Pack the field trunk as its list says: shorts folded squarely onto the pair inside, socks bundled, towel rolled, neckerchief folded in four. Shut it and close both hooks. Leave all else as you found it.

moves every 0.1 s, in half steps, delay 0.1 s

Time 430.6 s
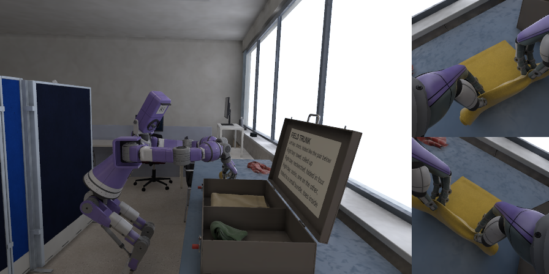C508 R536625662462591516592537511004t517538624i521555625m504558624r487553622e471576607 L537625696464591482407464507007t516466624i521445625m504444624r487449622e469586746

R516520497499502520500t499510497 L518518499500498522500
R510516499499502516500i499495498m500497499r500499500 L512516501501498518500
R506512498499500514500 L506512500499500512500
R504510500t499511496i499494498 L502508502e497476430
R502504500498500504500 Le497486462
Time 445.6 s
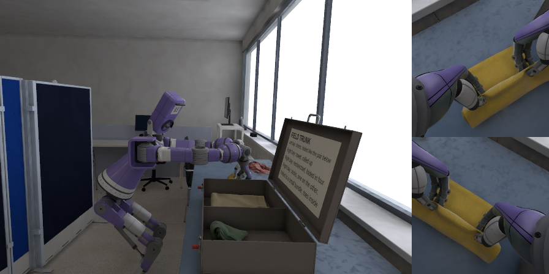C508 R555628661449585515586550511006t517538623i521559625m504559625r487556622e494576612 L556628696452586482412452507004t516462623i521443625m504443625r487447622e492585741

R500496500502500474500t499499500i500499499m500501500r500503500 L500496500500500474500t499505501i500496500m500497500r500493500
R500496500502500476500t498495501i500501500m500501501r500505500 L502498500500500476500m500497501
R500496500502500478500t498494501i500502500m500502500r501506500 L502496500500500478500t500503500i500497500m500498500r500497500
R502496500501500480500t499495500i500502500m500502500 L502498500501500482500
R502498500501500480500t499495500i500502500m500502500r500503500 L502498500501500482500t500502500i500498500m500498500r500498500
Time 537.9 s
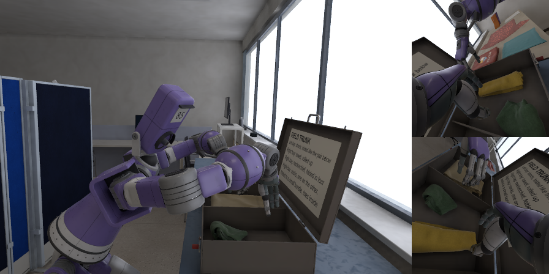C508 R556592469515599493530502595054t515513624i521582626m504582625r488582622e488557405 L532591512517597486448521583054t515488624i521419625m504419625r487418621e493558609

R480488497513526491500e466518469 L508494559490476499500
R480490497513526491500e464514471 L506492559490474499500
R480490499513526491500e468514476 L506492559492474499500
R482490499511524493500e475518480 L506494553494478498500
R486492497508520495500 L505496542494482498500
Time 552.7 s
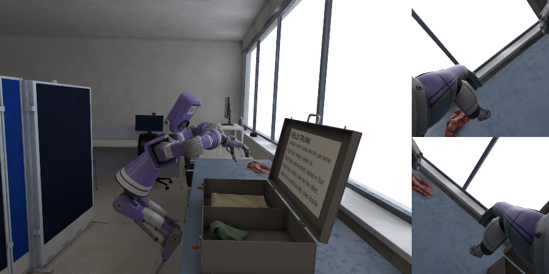C508 R557588665536593510590463524060t515510624i521584626m504585625r488585622e487560583 L554588740537593493408537515059t515490624i521416625m504416625r487415621e475566809

B502539500
B501540500
B501538500
B502538499
B502537499
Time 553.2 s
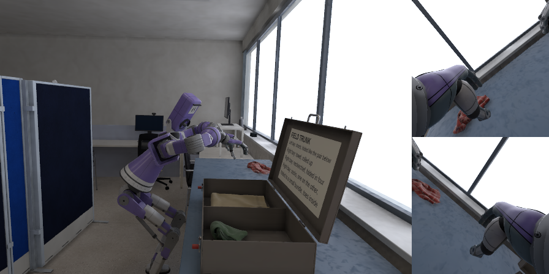C508 R558588686536593509590463524060t515510624i521584626m504585625r488585622e487560604 L554588761537593493409537516059t515490624i521416625m504416625r487415621e475566830

B502536499
B501536500
B501535500
B501535500
B502534499
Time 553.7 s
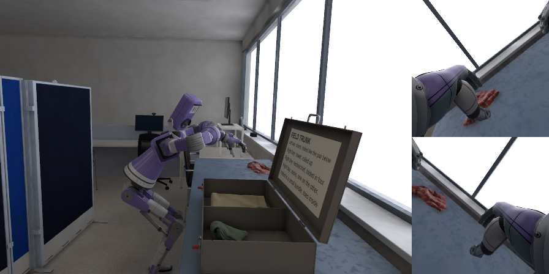C508 R558588704536593509590463524060t515510624i521584626m504585625r488585622e487560623 L555588779537593493409537516059t515490624i521416625m504416625r487415621e476566849

B502532499
B502531499
B501531500
B501531500
B501530500
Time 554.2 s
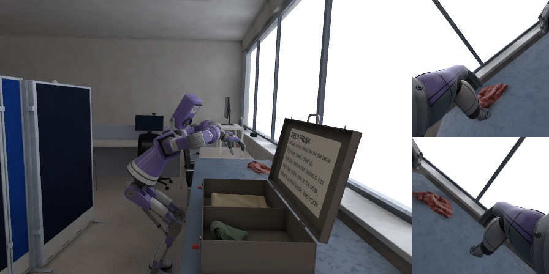C508 R559588721536593509590463524060t515510624i521584626m504585625r488585622e488560640 L555588796537593493409537516059t515490624i521416625m504416625r487415621e477566866

B501527499
B501527499
B501525500
B501524500
B501523500
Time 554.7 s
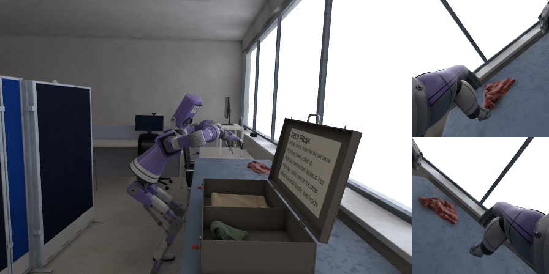C508 R559588735536593509590463524060t515510624i521584626m504585625r488585622e488560655 L556588810537593493409537516059t515490624i521416625m504416625r487415621e477566881

B501522499
B501521500
B501520500
B501519500
B501517499
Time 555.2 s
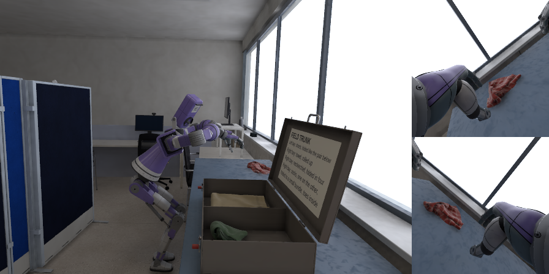C508 R559588746536593509590463524060t515510624i521584626m504585625r488585622e488560666 L556588822537593493409537516059t515490624i521416625m504416625r487415621e478566892

B501516500
B501515500
B500514500
B500512499
B500511500
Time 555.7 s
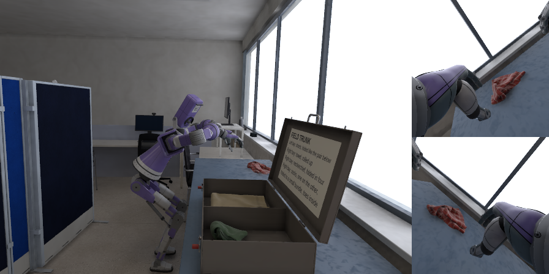C508 R560588754536593509590463524060t515510624i521584626m504585625r488585622e488560675 L557588830537593493409537516059t515490624i521416625m504416625r487415621e478566901

B501509500
B501508500
B500507500
B500505500
B500504500
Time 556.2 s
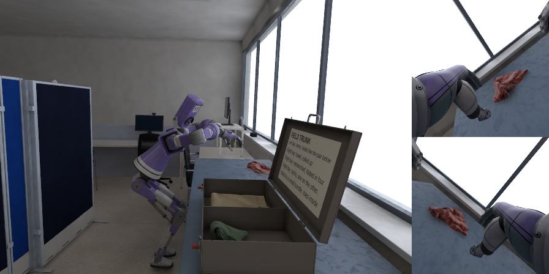C508 R560588759536593509590463524060t515510624i521584626m504585625r488585622e489560679 L557588834537593493409537516059t515490624i521416625m504416625r487415621e478566905

hold
B500501500
hold
hold
hold
L510506501500500502500t500498500i500501500m500501500r500501500
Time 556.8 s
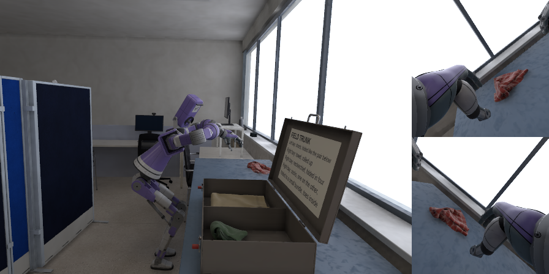C508 R560588759536593509590463524060t515510624i521584626m504585625r488585622e489560680 L557588835537593493409537516059t515490624i521416625m504416625r487415621e478566906

L522514500502502504500t500492500i500507500m500507500r500507500
L534522500502504506500t500487500i500512500m500512500r500512500
L544528501502504506500t500488500i500512500m500512500r500512500
L554532502501504508500t500490500i500511500m500511500r500511500
L560536500501504508500t501494499i500504499m500502499r500505500
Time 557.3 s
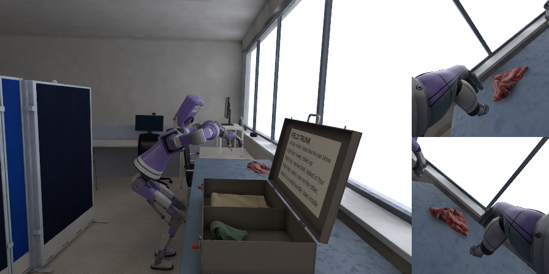C508 R560588760536593509590463524060t515510624i521584626m504585625r488585622e489560680 L564593835532595493407533519035t515478624i521428625m504428625r487427622e482567905

L562538501501504508500t500502500i500501500m500502500r500501500
L562540501503506510500t500499500i500501500m500502500r500501500e540504473
L562538501503506510500t501490498i500507499m500505499e540500471
L562536501503504508500t500500501i500501500m500501500e538500469
L560538500503504508500t500497500i500501500m500501500
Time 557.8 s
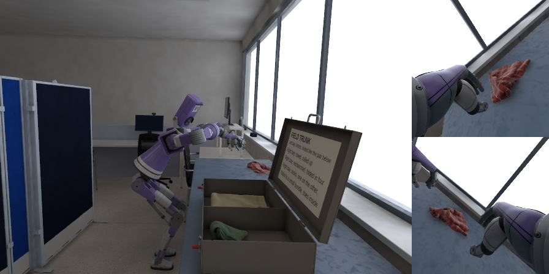C508 R560588760536593509590463524060t515510624i521584626m504585625r488585622e489559680 L581603835522597494406523524021t515471623i521435625m504434625r487432622e492568898

L558538500503506510500t501488497i499507498m500504499
L556546498503506512500t500501500i500499500m500500501
L552548498503504512500m500499501
L548552495503504512500m500497501
L545554493505504512500i500498501
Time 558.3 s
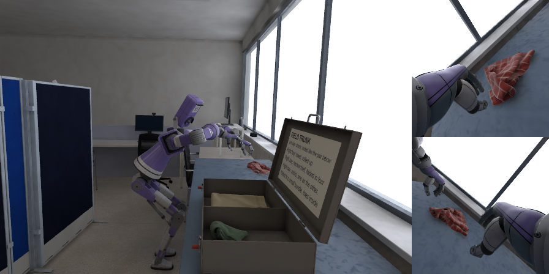C508 R560588760536593509590463524060t515510624i521584626m504585625r488585622e489560680 L595615834511599496405511529023t515471624i521434625m504434626r487432622e503571887

L537550493505504512500
L532544494505504512500
L524532496503502508500
L516520497502502504500
L506508500
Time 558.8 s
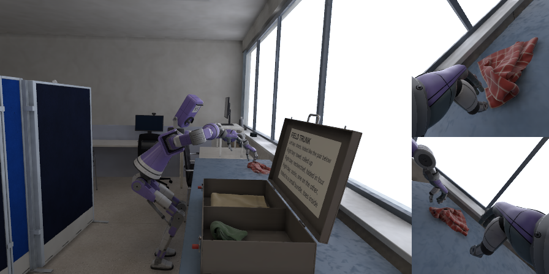C508 R560588759536593509590463524060t515510624i521584626m504585625r488585622e489560680 L603626833500600500405500533026t515473624i521433625m504433625r487432622e512577873

L502504500
hold
hold
L502510498t500499500i500502500m500502500r500502500
L504520500t500496499i500503499
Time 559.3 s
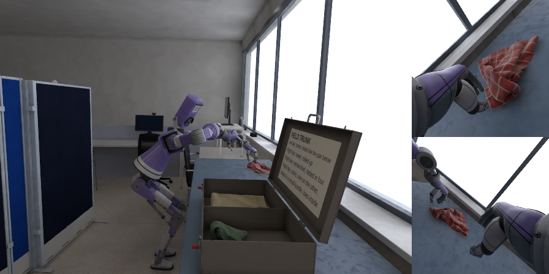C508 R560588760536593509590463524060t515510624i521584626m504585625r488585622e489560680 L604627833500600500406500533026t515473624i521433625m504433625r487432622e513577872

L504528500t500499500i500501500m500501500e502506494
L504526500t500496499i500502499m500501499
L504526498t501492498i500505499m500502499
L502526498t500501501i500499500m500499500
L502516500t500501500i500500501m500501500
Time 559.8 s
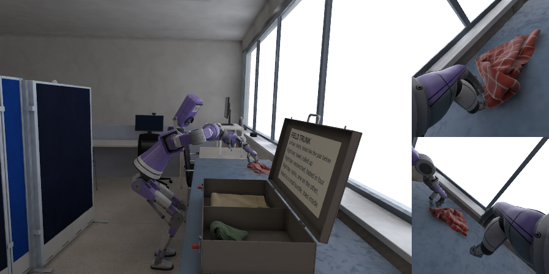C508 R560588760536593509590463524060t515510624i521584626m504585625r488585622e489559680 L605634833500600500406500533015t516467623i521438624m504435625r487434622e514580870

Lt499505502i500497501m500499501
L500500500500498500500
hold
Lt500501500i500499500
hold
L500502500
L500506500
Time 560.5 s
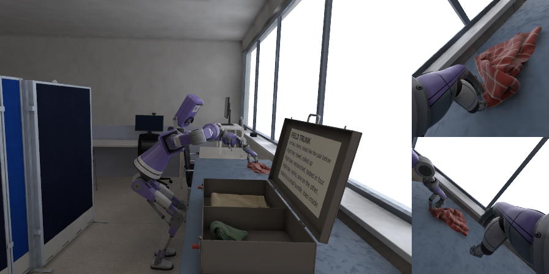C508 R560588760536593509590463524060t515510624i521584626m504585625r488585622e489559680 L605635833500600500405500532023t515472624i521434625m504434626r487434622e514581870

L500508500
L500506500
L500506500
L500506500
L500508500
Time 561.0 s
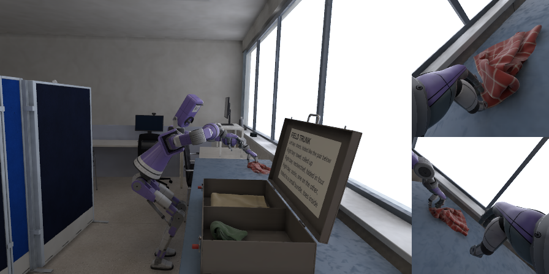C508 R560588760536593509590463524060t515510624i521584626m504585625r488585622e489559680 L605637833500600500405500532023t515472624i521434625m504434626r487434622e514582870

L500508500t500497500i500503500m500503500r500503500
L498510502t501493498i500503499m500502499r500506500
Lt502482495i500509498m500506498
L496508502t504470488i499516494m500509496r500504500
L494506502t504469485i499517493m500510496
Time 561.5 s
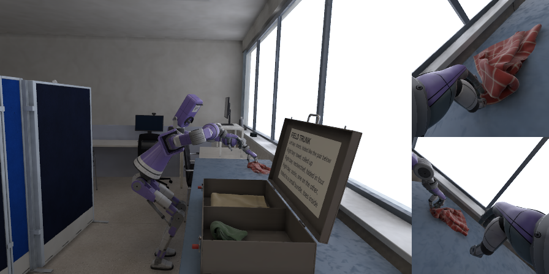C508 R560588759536593509590463524060t515510624i521584626m504585625r488585622e489559680 L605638833500600500405500532006t516461622i521441624m504439624r487439622e514582870

L494506504t503478489i499514494r500502500
L494506504m500504499r500503500
Lt504482491i500516494m501503500
L496508504t504482490i500518493m501504499r500503500
Lt504481490i500519493m500505499r500503500
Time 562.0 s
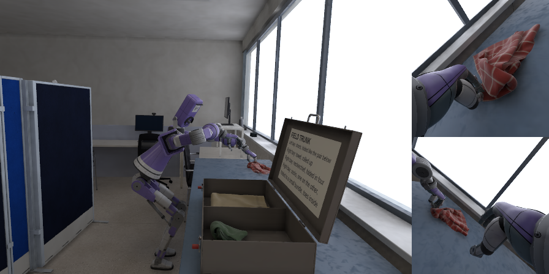C508 R559588759536593509590463524060t515510624i521584626m504585625r488585622e489559680 L604638833501600500405501532000t515451619i521441624m504446622r487443622e513582872

hold
Lt504481489i498519492m500505498r500502500
Lt504481489i497519492m501505498r500502500
Lm501505498
hold
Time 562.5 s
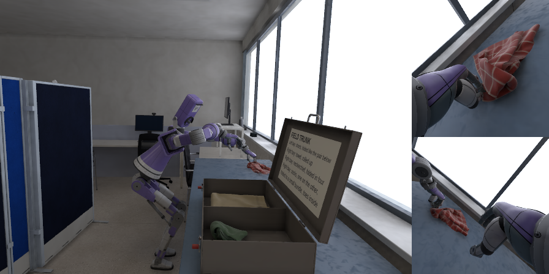C508 R559588759536593509590463524060t515510624i521584626m504585625r488585622e488559680 L603638833501600500405501532000t516449618i526445624m504448622r487447622e513582872

Lt504483491i492513495m500506498r500502500
Lt503490495m500506498
hold
Lt505492496i499510495m501506498r500502500
hold
Lt502525511i501489504m500494503r500494500
L502498502t502529511i501483505m500489503r500488500
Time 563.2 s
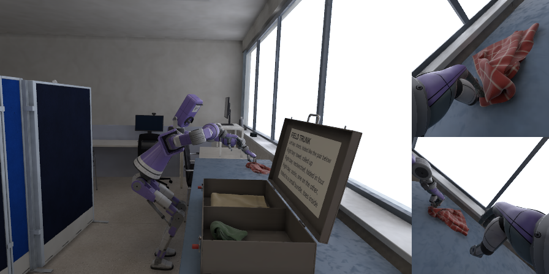C508 R560588759536593509590463524060t515510624i521584626m504585625r488585622e488559680 L603638833500600500405500532000t513438614i520454621m503450622r487450622e513582872

L502490502t502524510i501487505m500493503r500494500
L504480500t501529510i501482504m500489502r500493500
L502470500t501525510i500490503m501494502r500501500
L498466502t501530510i500487502m500489502r500495500
L496466506t501526510i500490502m500494502r500501500
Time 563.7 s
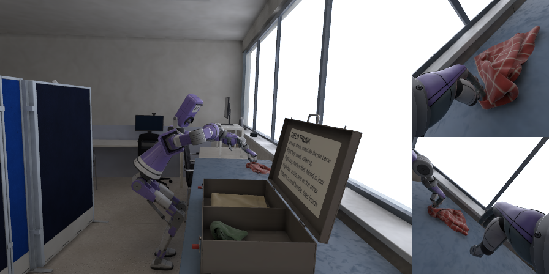C508 R560588760536593509590463524060t515510624i521584626m504585625r488585622e489559680 L604634833500600500405500532000t514440614i522449623m503447623r487439622e513580872

L498470506t501531510i501486503m500489502r500495500
L500478502t500534510i502481505m500489502r500491500
L500486500t500534509m499482503r500490500
L500492500t499536509i503480506m500485503r500492500
Lt500523504i500487502m501490502
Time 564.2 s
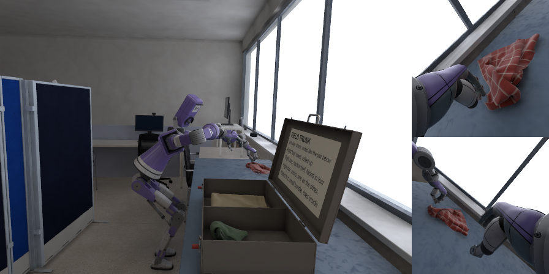C508 R560588759536593509590463524060t515510624i521584626m504585625r488585622e489559680 L603628834500600500405500532002t514456619i523440625m503438624r487431622e512578873

Li499495500m501496500
Lt501504501i498497499
hold
Lt501500500i499500499m500501500
L500502502500504500500t501499501i499501499m500501500
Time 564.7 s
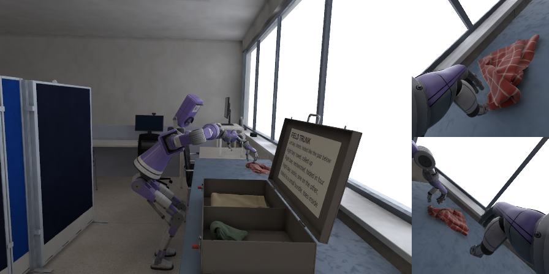C508 R560588759536593509590463524060t515510624i521584626m504585625r488585622e489559680 L603627834500600500405500532037t514479624i522427626m504427625r487427622e512577873

L500506502500508500500
L500510502500510498500
L500514502500514498500
L498518504498518498500
L498520504498522498500
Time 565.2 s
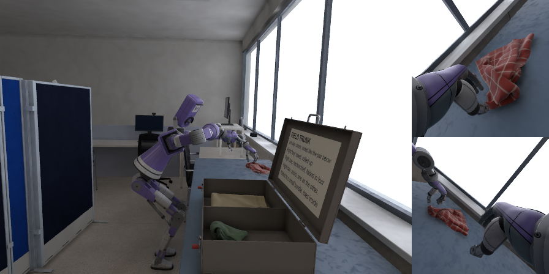C508 R560588760536593509590463524060t515510624i521584626m504585625r488585622e489559680 L603629835501600500408501539035t515478624i521428625m504428625r487427622e512579873

L500520506498522498500
L500520504500522498500
L498518504500520498500
L498516502498516500500
L500512502498512500500
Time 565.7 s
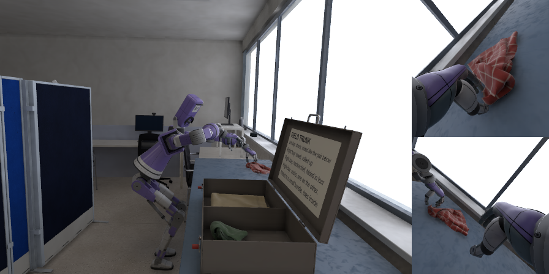C508 R560588759536593509590463524060t515510624i521584626m504585625r488585622e489559680 L603634836503600499418503556035t515478624i521428625m504428625r487427622e512584873

L500508502500508500500
hold
L500502500500502500500
hold
L500500500
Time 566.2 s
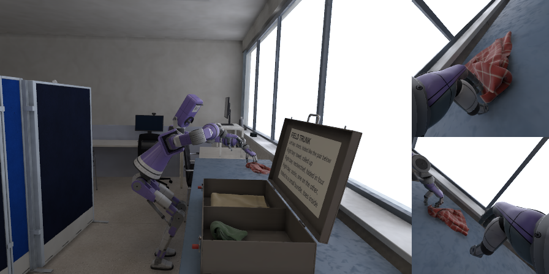C508 R560588760536593509590463524060t515510624i521584626m504585625r488585622e489559680 L603636836503600498421503562035t515478624i521428625m504428625r487427622e513586872

hold
L500500500
L500502500
L500504500
L500504500
L500504500
L500504500t500498500i500502500m500502500r500502500
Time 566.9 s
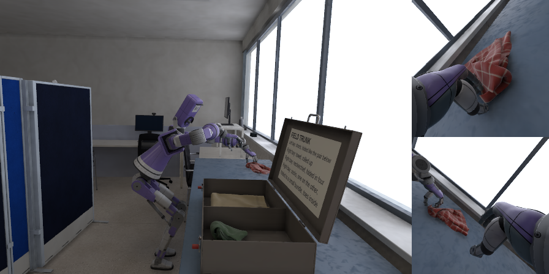C508 R560588760536593509590463524060t515510624i521584626m504585625r488585622e489559680 L603637836503600498422503562035t515478624i521428625m504428625r487427622e513586872

L500504500t501496500m500501500r500507500
L500504500t501492498i500504499m500502499
Lt501490498i500505499m500503499r500505500
L500504500t501490498i500505499r500503500
hold
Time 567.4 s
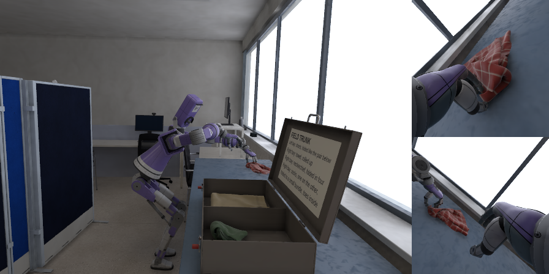C508 R560588760536593509590463524060t515510624i521584626m504585625r488585622e489559680 L603637836503600498422503562025t515472623i521432625m504431624r487434622e513587871

L500502500i500503499m500502500r500502500
L500504500i500502500r500502500
Lt499501501i500500501
Lt499502501r500502500
L502506500
Lt500501501i500501500m500501501r500502500
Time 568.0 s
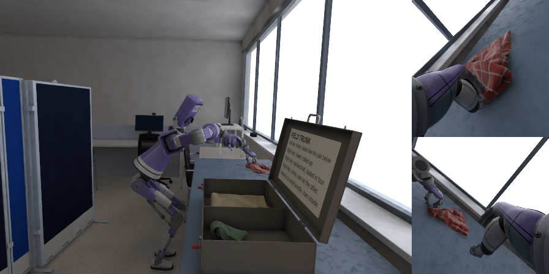C508 R559588759536593509590463524060t515510624i521584626m504585625r488585622e489559680 L603637836503600498422504562016t516466623i521436625m504434624r487438622e513587871

L500504502
Lt500496499i500503499m500503500
Lt500495498i500504499m500504499r500502500
hold
hold
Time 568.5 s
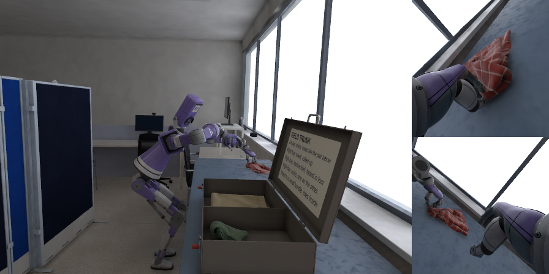C508 R560588760536593509590463524060t515510624i521584626m504585625r488585622e489559680 L603638836503600498422503562010t516463622i521440624m504437624r487440622e513587871

Lt500498500
Li500501500
L500504500
Lt500499500i500501500m500501500r500501500
Lt500499500i500501500
Lm500501500
Lt500499500m500501500r500501500
Li500501500
Lt500499500m500501500r500501500
Lr500501500
Lt500498500m500501500
Li500501500r500501500
Lm500501500
Lr500501500
Lt500498499i500501500m500501500
Lr500501500
Li500502500
hold
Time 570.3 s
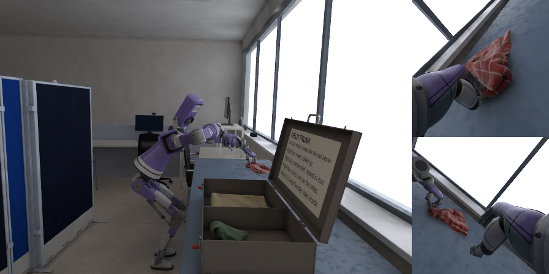C508 R560588759536593509590463524060t515510624i521584626m504585625r488585622e489559680 L603638836503600498422504562001t516459622i521444624m504442624r487445622e513587871

Lt500497500m500501500
L498498500t500492497i500505498m500502499
L498492502t501491497m500503499r500501500
L496480502i499506498
L494470502t501492497
L490466503m500501500r500501500
L488466505500498500500t501491497i500507498
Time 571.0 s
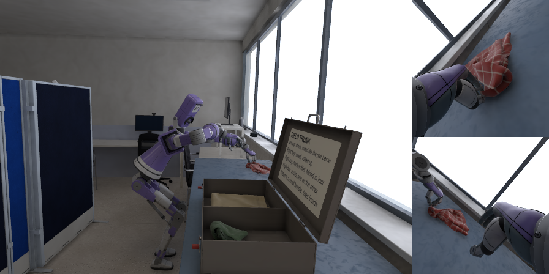C508 R560588760536593509590463524060t515510624i521584626m504585625r488585622e489559680 L602634837503600498422503562000t516457622i521443624m504445623r487445622e512585873

L483466507500494498500
L477468506498490496500m500501500
L473468506496488496500i499508497r500501500
L471470506496488496500t501491497m500501500
L473472506496490496500i499509497
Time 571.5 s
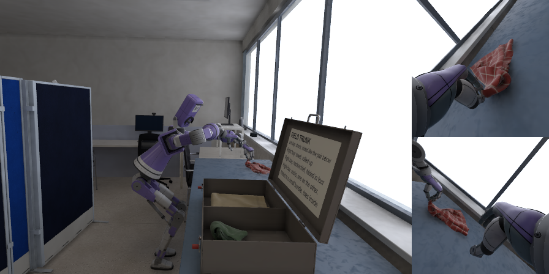C508 R560588760536593509590463524060t515510624i521584626m504585625r488585622e488559680 L597625838506600497418506557000t515456622i521443625m504446623r487446622e507581882

L473470508496490496500m500501500r500501500
L473468508496490496500e474480532
L473470506496490496500i500510497r500501500
L475472506498490498500t502491496m500501500
L480478505498492498500
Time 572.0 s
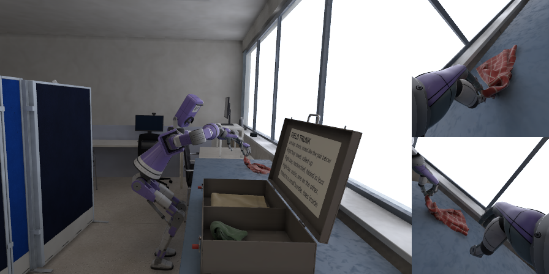C508 R560588759536593509590463524060t515510624i521584626m504585625r488585622e488560680 L590617840510599495413512548000t515456622i521443625m504446623r487448622e500577891

L486484503498496498500t502490496m500502500r500501500
L490488503498496498500
hold
Li499510496
hold
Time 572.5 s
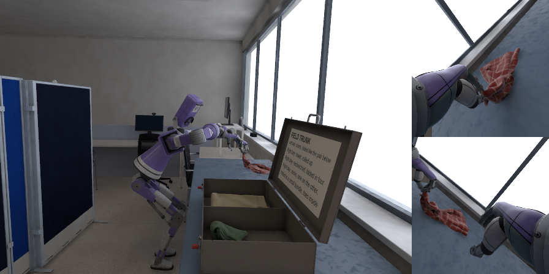C508 R560588760536593509590463524060t515510624i521584626m504585625r488585622e489560680 L587613841513599494411514543000t515456622i521443625m504448624r487449622e497576895

L500500500
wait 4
L488494503500498498500
L474488504498496496500
L459480509498494494500
L449474510496492494500
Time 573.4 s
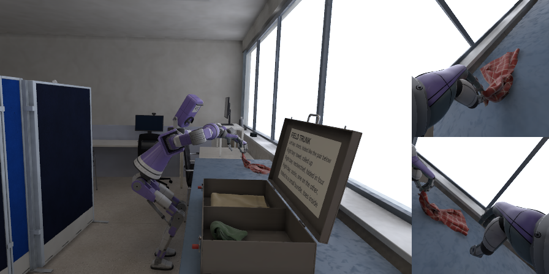C508 R560588759536593509590463524060t515510624i521584626m504585625r488585622e489559680 L584612841514599494411515542000t514456622i521444625m504448624r487449622e494576897

L439470512497490492500
L431468513497490492500
L429466513497490492500
L431466515497490492500e437490534
L429466515497488492500
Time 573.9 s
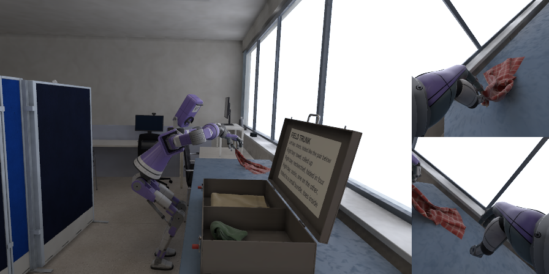C508 R560588760536593509590463524060t515510624i521584626m504585625r488585622e488560680 L568604845523597493409524534000t514456622i521444625m504448624r487449622e480575906

L429468513497488492500
L431466513497490492500
L431466513497490492500
L437470511497490492500
L447476510498492494500
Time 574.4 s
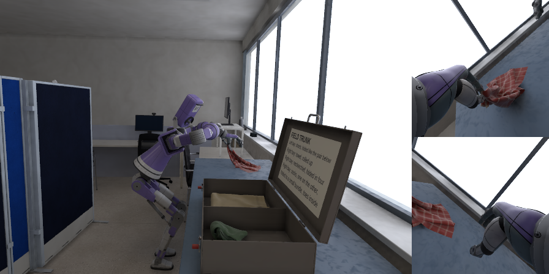C508 R560588760536593509590463524060t515510624i521584626m504585625r488585622e488559680 L550595848532594493408533523000t514456622i521444625m504448624r487449622e463574913

L463482507498496496500
L476488504498496498500
L488494503
hold
L500500500
